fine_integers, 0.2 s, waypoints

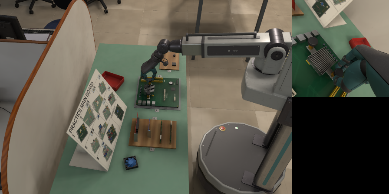R 646 205 69, -12 -7 -99, 79 60 -14, 16, tips 14 30 122, 23 61 123, 5 63 123, -8 28 65, -17 31 57. Base. Camera 96 1384 1228, 31 -63 -71, -90 -44 0
64559,20469,6853,-13641,-27431,1795,1641,1439,3023,12186,2317,6069,12251,536,6259,12251,-763,2845,6489,-1676,3095,5685,0,0,0

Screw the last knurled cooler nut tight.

64580,20328,6836,-20177,-23019,1594,138,1841,5696,11060,2112,4813,11926,524,5003,11726,-777,2850,6366,-1625,3110,5752,0,-12,-5
